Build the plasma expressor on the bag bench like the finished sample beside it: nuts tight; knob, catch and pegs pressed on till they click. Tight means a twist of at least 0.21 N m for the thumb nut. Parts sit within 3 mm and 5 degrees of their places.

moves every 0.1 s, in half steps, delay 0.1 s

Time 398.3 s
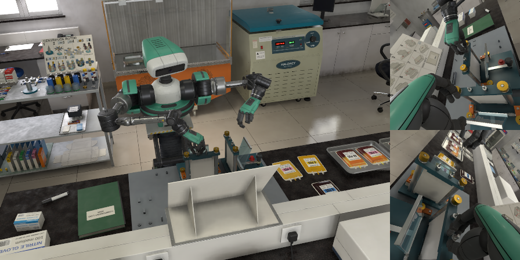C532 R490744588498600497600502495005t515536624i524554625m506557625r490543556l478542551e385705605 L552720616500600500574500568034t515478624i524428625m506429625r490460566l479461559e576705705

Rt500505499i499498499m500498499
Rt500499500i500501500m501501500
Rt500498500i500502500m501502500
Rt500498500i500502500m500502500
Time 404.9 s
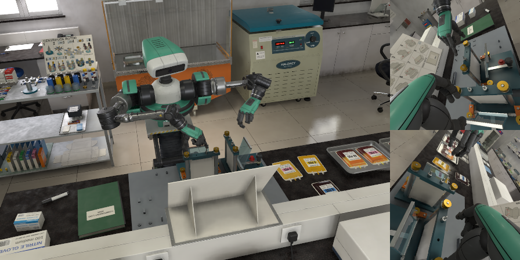C532 R490734586500600500600500493067t515491624i517602625m506544579r490540566l479539560e386702605 L552720616500600500574500568034t515478624i524428625m506429625r490460566l479461559e576705705

Ri499503499
R499502493t500507501i500496500
R495506475500506500500t500514501i500490500
R490514459500510500500t500516501i500487501
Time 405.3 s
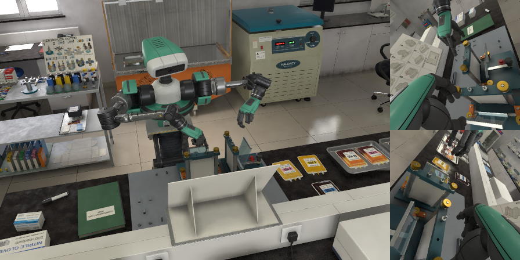C532 R490734585500600500600500493064t515492624i515600625m506544574r490540566l479539560e386702605 L552720616500600500574500568034t515478624i524428625m506429625r490460566l479461559e576705705

R487524451500512500500t500513500i500488500
R487532455500510500500t500512500i500487500
R487536460500512500500t500514500i500489500
R485540463500512500500t500513500i500488500
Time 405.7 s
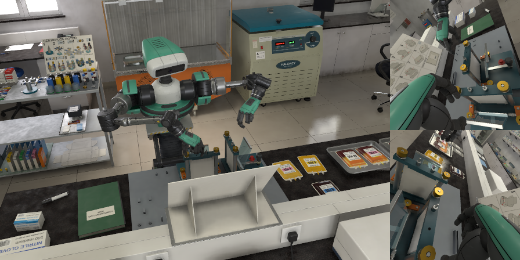C532 R487739576500600500599500486038t515510624i515583625m506544574r490540566l479539560e385704605 L552720616500600500574500568034t515478624i524428625m506429625r490460566l479461559e576705705

R484542465500512500500t500510500i500488500e491512500
R484542467500512500500t500508500i500495500e491510500
R484544467500512500500t500501500i500495500e490514502
R484544469500510500500t500502500e493518501
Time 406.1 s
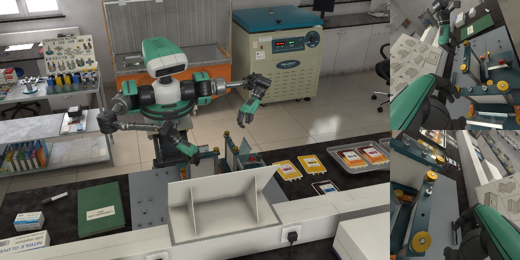C532 R484748569500600500597500477020t515523624i515572626m506543574r490540566l479539560e384707605 L552721616500600500574500568034t515478624i524428625m506429625r490460566l479461559e576705705

R485546472500510500500t500502499i500494499e492518503
R485546472498510499500t500501500i500499500
R483546471498512499500t500504499i500495499
R483548471500510500500t501511498i501489498m500500497r500500498l500500498
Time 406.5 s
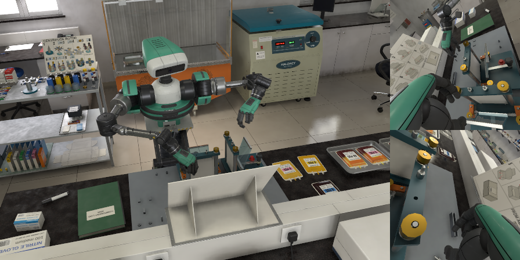C532 R481757563501600500596499470017t515524624i515568625m506543574r490540566l479539560e382711605 L552720616500600500574500568034t515478624i524428625m506429625r490460566l479461559e576705705

R484548474500510500500t500500501i500501500m500500501r500500501l501500500
R487548473500510500500i499505501m500500501l500500501
R486550475500510500500t499494501l500500501
R488548476500508500500
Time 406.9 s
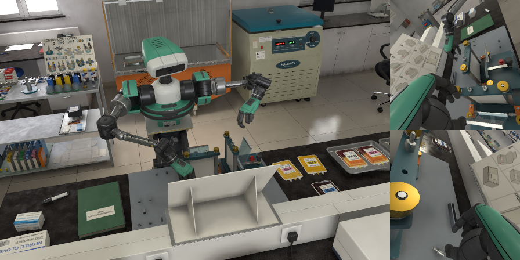C532 R478767558500600501593500464015t515526625i515568625m506543574r490540566l479539560e382715606 L552721616500600500574500568034t515478624i524428625m506429625r490460566l479461559e576705705

R487550477500508500500
R490550481500508500500e502514501
R489554486500506500500
R493550487498504499500
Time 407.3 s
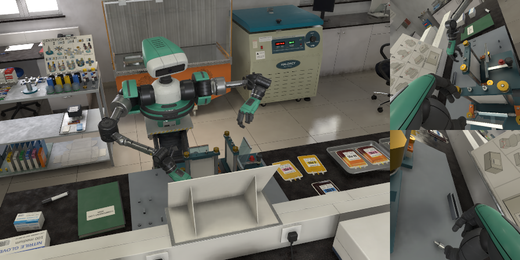C532 R476777554500600501591500459017t515524624i515569626m506543574r490540566l479539560e382719606 L552721616500600500574500568034t515478624i524428625m506429625r490460566l479461559e576705705

R495546493
R497536496
hold
hold
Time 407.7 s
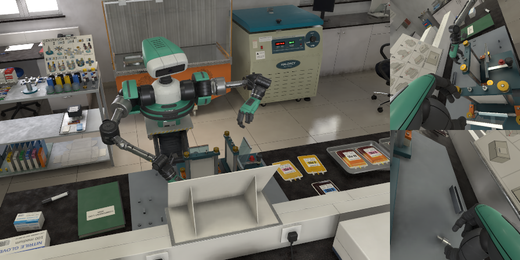C532 R475786552501600500591499458017t515524624i515569626m506543574r490540566l479539560e383723606 L552720616500600500574500568034t515478624i524428625m506429625r490460566l479461559e576705705

hold
hold
R499516502499500502500
R497532501
R497540501
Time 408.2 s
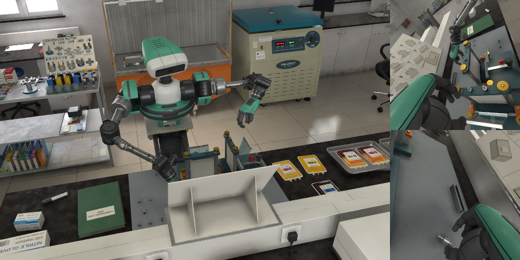C532 R475788552500600500591500458017t515524624i515569626m506543574r490540566l479539560e383724606 L552720616500600500574500568034t515478624i524428625m506429625r490460566l479461559e576705705

R498530499t500503500i500497500
R499518502t500505500i500494500
Rt500505500
R497504501t500505500i500494500
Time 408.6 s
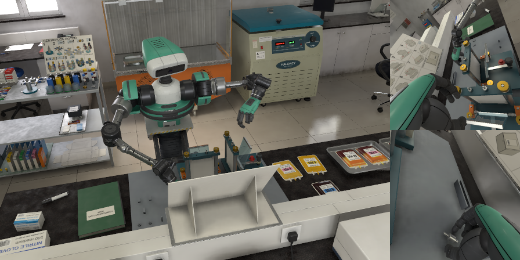C532 R475792552500600500591500458013t515527624i515567626m506543574r490540566l479539560e384727607 L552720616500600500574500568034t515478624i524428625m506429625r490460566l479461559e576705705

Rt500504500i501492499
Rt500504500i501492499
Rt500504500i501491499
Rt500504500
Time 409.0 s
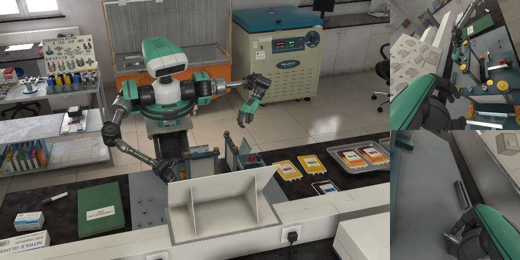C532 R475792552501600499591499458006t515532624i515563626m506543574r490540566l479539560e384727607 L552721616500600500574500568034t515478624i524428625m506429625r490460566l479461559e576705705

Rt500504500i501492499
Rt500504500i501491499
Rt500502499i501493498r500500499
Rt501506497i502489496m500500498r500500498l500500498
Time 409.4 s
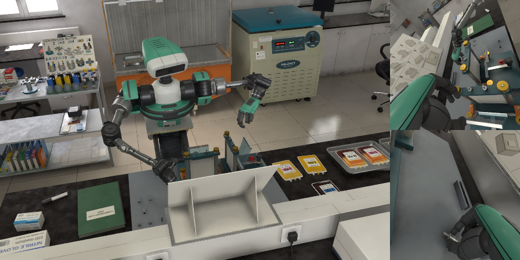C532 R475792552501600499591499458002t515535625i515561627m506543574r490540566l479539560e384727607 L552720616500600500574500568034t515478624i524428625m506429625r490460566l479461559e576705705

Rt501511496i502486495m500500497r500500497l501500497
Rm500500497r500500497
R497502501m500500497r500500497l501501497
R497486501m500500497r500500497
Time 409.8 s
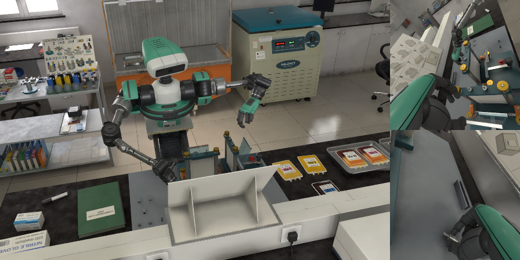C532 R475792552501600499591499458001t515535624i516559626m506544571r490540563l479539557e384727607 L552720616500600500574500568034t515478624i524428625m506429625r490460566l479461559e576705705

R497472501501498503500m500500497r500500497l500500498
R497468501500484500500m500500497r500500497l500500498
R496480503500468500500
R495492502502452501500m500500497r500501497l500501498
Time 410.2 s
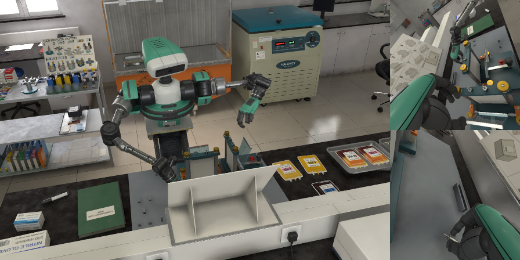C532 R475788552500600500593500464001t515535624i516558626m506544568r490540560l479540554e384725607 L552720616500600500574500568034t515478624i524428625m506429625r490460566l479461559e576705705

R496494500502444501500e532508499
R495498502500446500500m500500497l500501498
R495500502500456500500m500500497r499501498
R496512503500472500500
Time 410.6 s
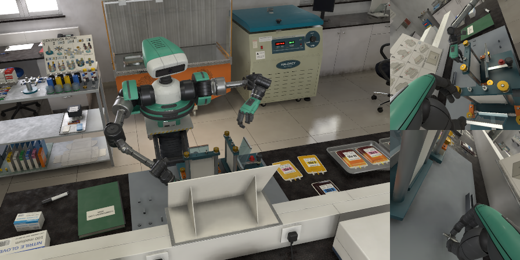C532 R474787552499600500600501498001t515535624i516558626m506544565r491541557l478541552e389727607 L552721616500600500574500568034t515478624i524428625m506429625r490460566l479461559e576705705

R499520502500486500500
R500518500
hold
hold
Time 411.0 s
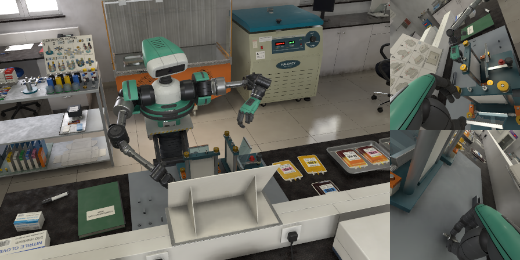C532 R473790552499600500600501508001t515535624i516558626m506544563r490542556l478541551e393729607 L552720616500600500574500568034t515478624i524428625m506429625r490460566l479461559e576705705

hold
R499500502496500500500
R499500502492500498500
R499500502489500499500
R499500502489500499500
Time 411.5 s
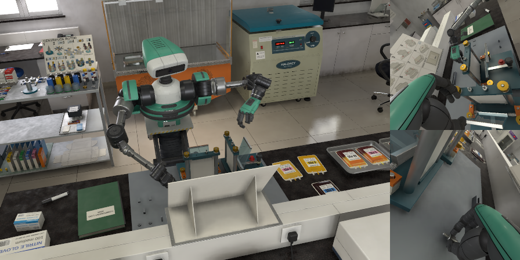C532 R473790553500600496600500508001t515535624i516558626m506544563r490542556l478541551e391730607 L552720616500600500574500568034t515478624i524428625m506429625r490460566l479461559e576705705

R499500502489500499500
R501500503489500499500
R498500504489500499500
R499500502489500499500
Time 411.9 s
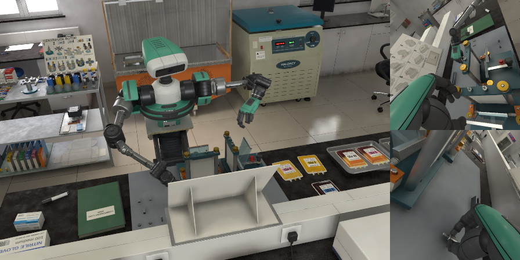C532 R473790553501599489600500507001t515535624i516558626m506544563r490542556l478541551e388730607 L552720616500600500574500568034t515478624i524428625m506429625r490460566l479461559e576705705

R499500502489500499500t502512496m500501499r500501500l500501499
R501500503489500499500
R501500503489500499500
R499502502489500499500e487492500
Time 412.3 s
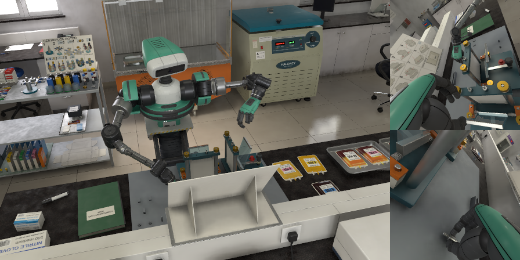C532 R473791553501598482600500508002t515535624i516558626m506545562r490543556l478542551e384730608 L552720616500600500574500568034t515478624i524428625m506429625r490460566l479461559e576705705

R499502502489500499500
R501500503489500499500
R500500504491500500500
R499500502489500499500
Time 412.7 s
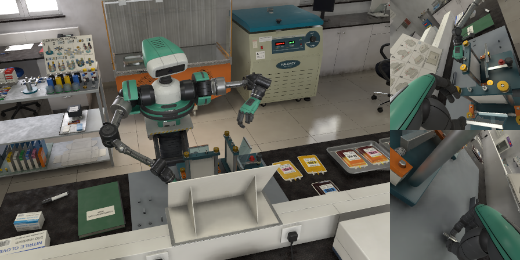C532 R474791553502597474600500507002t515535624i516558626m506545562r490543556l478542551e382728608 L552720616500600500574500568034t515478624i524428625m506429625r490460566l479461559e576705705

R499500502489500499500
R499502502489500499500
R499500502489502499500
R499500502489502499500
